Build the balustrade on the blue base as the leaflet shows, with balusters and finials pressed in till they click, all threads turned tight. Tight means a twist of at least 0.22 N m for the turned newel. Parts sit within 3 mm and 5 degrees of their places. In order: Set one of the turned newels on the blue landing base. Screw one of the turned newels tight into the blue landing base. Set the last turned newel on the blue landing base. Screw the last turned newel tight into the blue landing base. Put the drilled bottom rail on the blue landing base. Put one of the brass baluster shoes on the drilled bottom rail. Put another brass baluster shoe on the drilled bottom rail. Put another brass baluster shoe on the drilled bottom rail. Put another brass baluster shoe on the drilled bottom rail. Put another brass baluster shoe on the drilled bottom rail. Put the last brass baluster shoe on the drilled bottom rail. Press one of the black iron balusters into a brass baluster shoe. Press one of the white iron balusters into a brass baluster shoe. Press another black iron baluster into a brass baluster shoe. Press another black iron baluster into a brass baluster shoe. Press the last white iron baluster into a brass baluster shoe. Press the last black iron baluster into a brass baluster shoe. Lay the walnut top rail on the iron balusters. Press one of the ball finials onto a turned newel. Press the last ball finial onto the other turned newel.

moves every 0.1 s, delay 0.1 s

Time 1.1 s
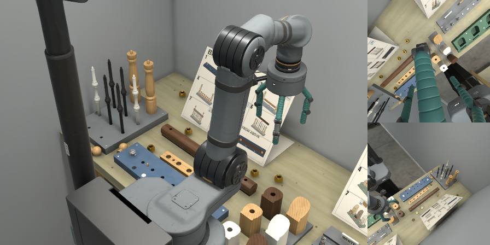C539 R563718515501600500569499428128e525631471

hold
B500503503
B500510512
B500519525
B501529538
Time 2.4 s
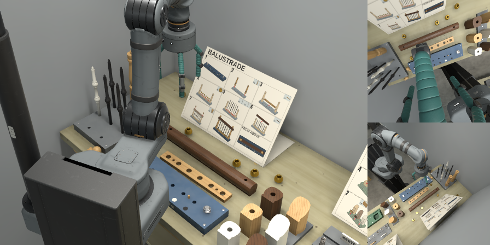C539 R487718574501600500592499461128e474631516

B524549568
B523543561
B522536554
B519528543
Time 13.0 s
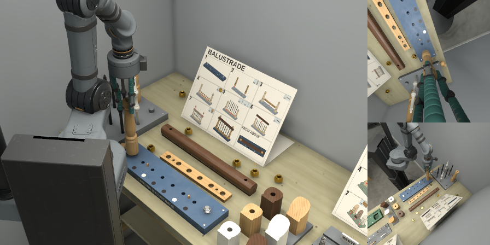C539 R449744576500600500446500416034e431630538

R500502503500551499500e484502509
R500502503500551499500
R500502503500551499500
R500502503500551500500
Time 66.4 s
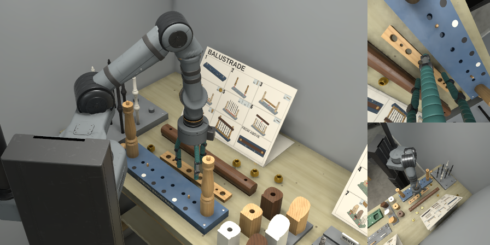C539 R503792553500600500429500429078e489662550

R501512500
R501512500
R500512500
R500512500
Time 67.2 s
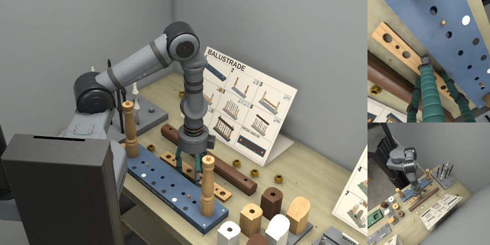C539 R503802553500600500430500429074e494670551

hold
hold
R501500500
hold
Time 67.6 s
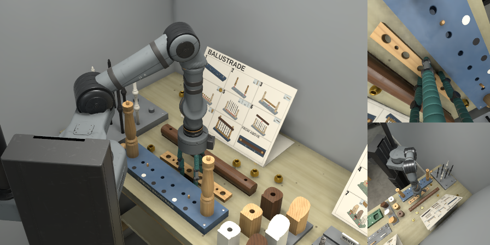C539 R503802553500600500430500429058e494670551

R501498500
R500488500e491489499
R497477500e481480497
R488467501500501500500e475471496
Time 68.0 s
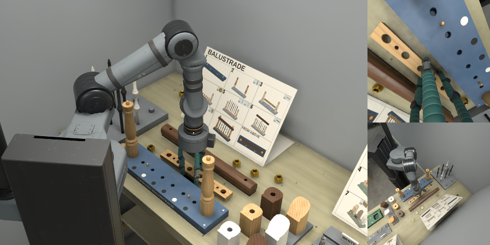C539 R503799553500600500430500429057e493669551

R479463501e469466497
R470472494500501501500e471474494
R465485484500502501500e473484489
R465495477
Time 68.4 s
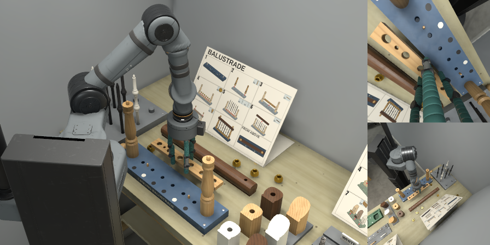C539 R493786551501600500429501430057e480656549

R469501475
R478505480499501501500
R485509486
R492511493
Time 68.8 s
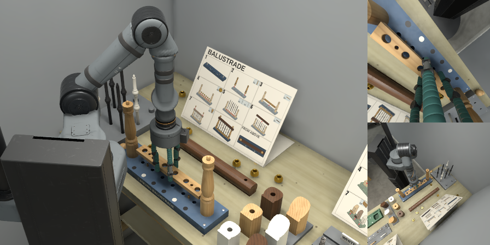C539 R481786542501600500428500431057e474654542

R497510497
R499506499
Re477504495
Re475502495
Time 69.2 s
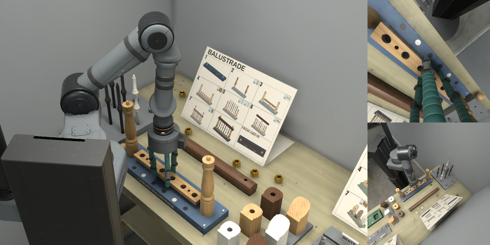C539 R480790541500600500427500431057e478658541

Re475502495
Re475502495
Re475502495
Re475502495
Re475502495
Re475502495
Re475502495
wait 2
R500504500
R500507500
R500508500
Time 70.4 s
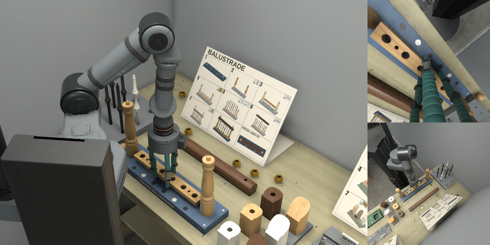C539 R480791541500600500427500431057e478658541

R500508500
R500508500
R500506500
R500503500
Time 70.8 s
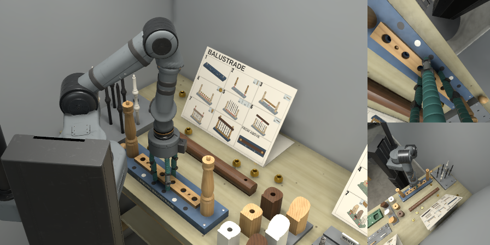C539 R480795541500600500427500431057e480662541

R500502500
R500502500500500500500
hold
hold
R500500500
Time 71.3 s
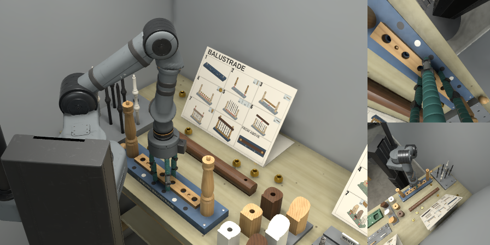C539 R480795541500600500427500431057e480662541

hold
hold
hold
R500500500500500500515
R500501500
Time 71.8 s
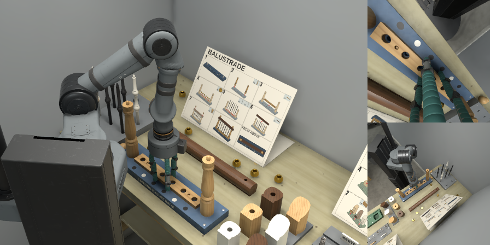C539 R480795541500600500427500431057e481662541

hold
R500501500
Re495500501
hold
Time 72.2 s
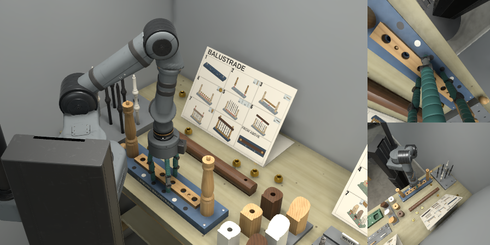C539 R480795541500600500427500431072e481663541

hold
hold
R502487501e487488499
R506476501500499500473
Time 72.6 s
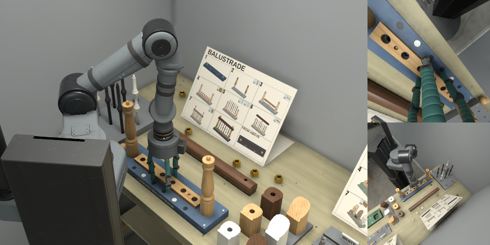C539 R480795541500600500427500431072e478661541

R522477503500497500500
R540484505500494501500e503491501
R552489506500492501500e509498501
R553491506500492500500e516502501
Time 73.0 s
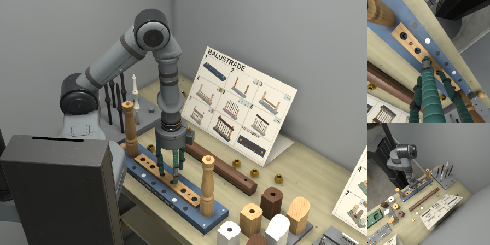C539 R489786542500600500431500428057e476655541

R552493506501492500500
R552495506501492500500
R554496507501492499500
R554498507500492499500
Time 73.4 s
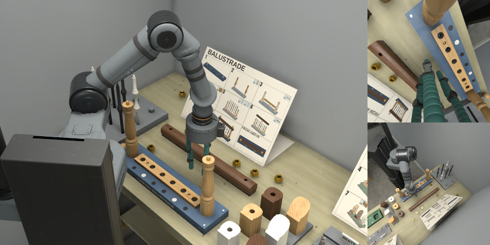C539 R512783544499600500440499420045e486657541

R553500506500492499500
R552502506500492499500
R553504506500492500500
R553506506499492500500
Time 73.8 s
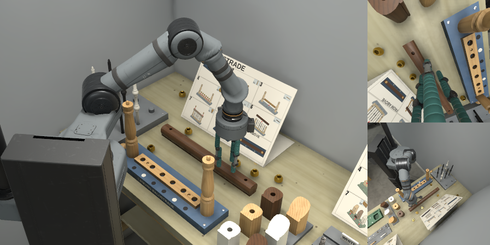C539 R535782547499600499450499413045e499664542

R553507505497492500500
R553509505496492501500
R552510506496492501500
R549511505496493501500
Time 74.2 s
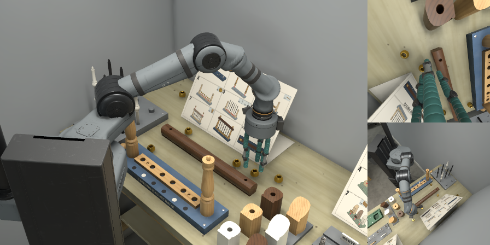C539 R558785549497600494461493408045e515677543

R540511504496494500500
R530511503497495500500
R517511501499497499500
R507512500
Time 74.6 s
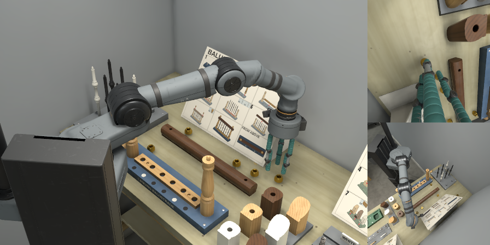C539 R576790550495599487470486406045e527697543

R502507501
R501502501
hold
R501500500500500500500
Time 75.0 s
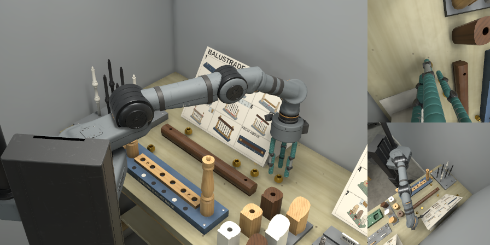C539 R577793550496599487471486405045e528700542

hold
hold
hold
R500508499
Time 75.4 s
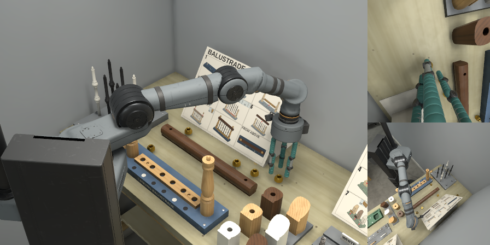C539 R578793550496599487471486405045e528701542

R500516497500500500477
R500518496
R501514498
R501507499
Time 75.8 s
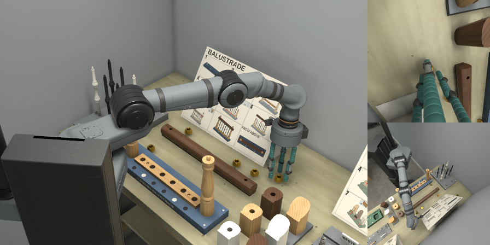C539 R577798549496599486471486405039e529705541

hold
hold
hold
hold
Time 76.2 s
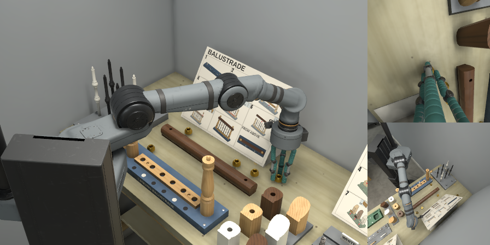C539 R578800549496599487471486405028e529706541

R500488500
R498475500500499500500
R486471496500496500500
R473474491500492500500
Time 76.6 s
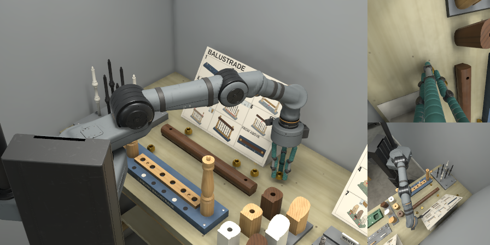C539 R578795549496599487472487405028e528701541

R462480487500489500500
R454487484499487501500
R450491482499486501500
R449492482499485501500
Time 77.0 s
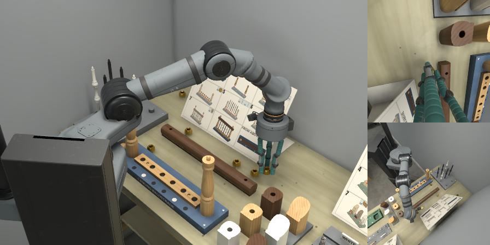C539 R563786544499599488487488402028e517678543

R449492483499485501500
R449493483499485501500
R451494482499486502500
R451495481499486502500
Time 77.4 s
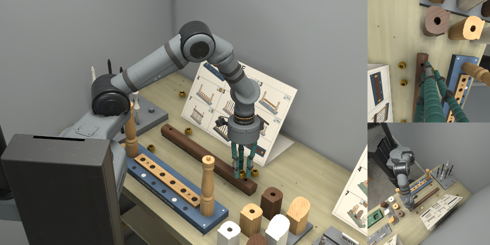C539 R540783537503599488509487401028e503663541

R451497480499486501500
R451499479499486501500
R453500479499486501500
R457501480499487501500
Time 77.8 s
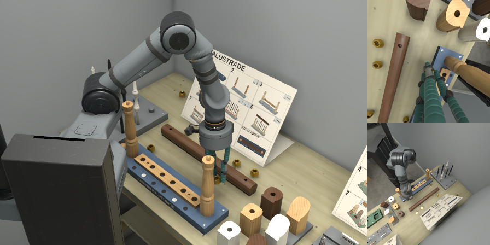C539 R519782528506599488530487406028e491655536

R467506482499489501500
R480511484498493501500
R491513489498496501500
R497513495
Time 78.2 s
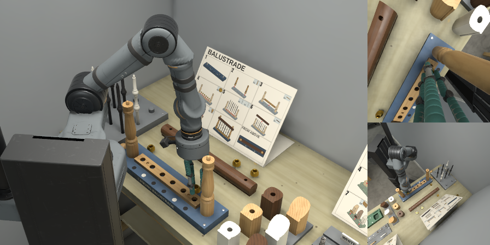C539 R504784521507599488545486412028e481655531

R500509499
hold
hold
hold
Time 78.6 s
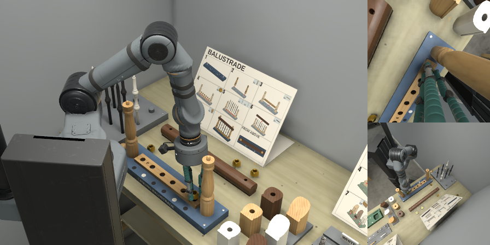C539 R504788519507599487547486413028e480659530

hold
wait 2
R500503499
R500506498
R500506499
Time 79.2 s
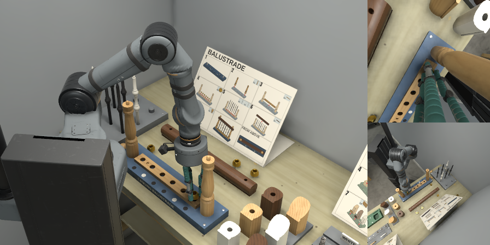C539 R504789519506599487547486413028e481660530

R501505500
R500503500
hold
hold
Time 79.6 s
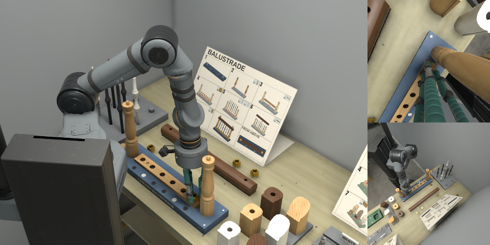C539 R504790519507599487547486413028e481662530

R500500500500500500510
R500500500500500500509
hold
hold
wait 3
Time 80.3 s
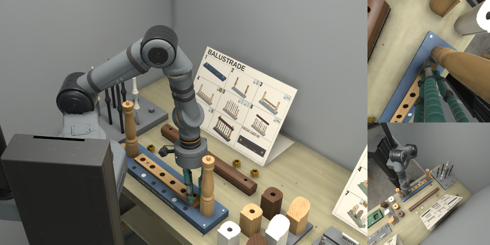C539 R504790519507599487547486413030e481662530

hold
hold
hold
R500488501
R503477505500500500508
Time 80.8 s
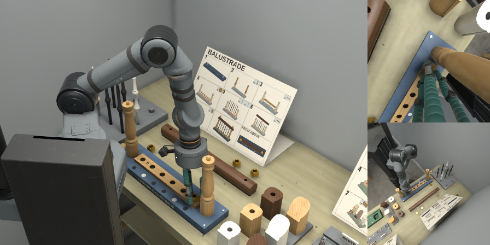C539 R503790519507599488547486413037e481662530

R514478515501500502500
R526484526502500505500
R536491530502500506500e531497516
R540495531502500506500e526506515
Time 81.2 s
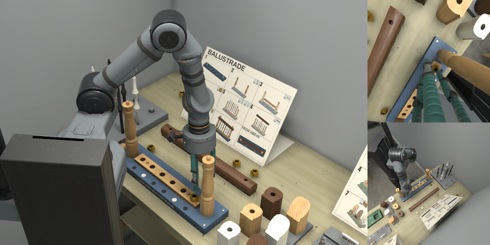C539 R511781526503599488547488413045e487653534

R538498532503500505500
R541501529503500505500
R544505527503500505500
R544508525503500505500
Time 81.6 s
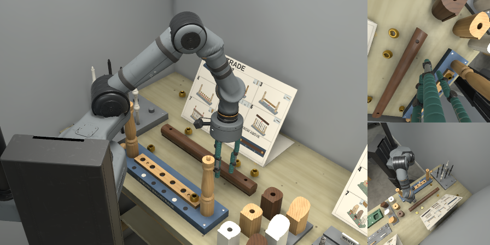C539 R529780539494599491548494412045e499657540

R542510524503500505500
R542511524503501504500
R541513523502501504500
R539513521502500504500
